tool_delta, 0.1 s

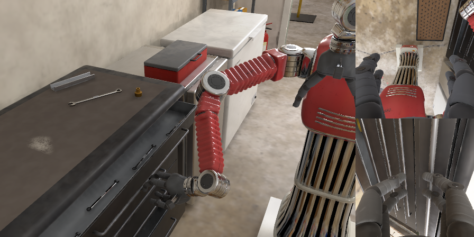R -87 768 797, -79 48 38, -43 -88 21, 30, tips 18 -24 147, 18 22 146, -18 22 146, -18 -24 147. L 382 419 743, 0 100 0, -90 0 44, 126, tips 18 74 147, 18 -74 147, -18 -74 147, -18 74 147. Camera 1558, 0 52 85, 100 0 0

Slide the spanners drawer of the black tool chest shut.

R500526546486500500510i500510502m500510502r500500500 L500500500500500500500
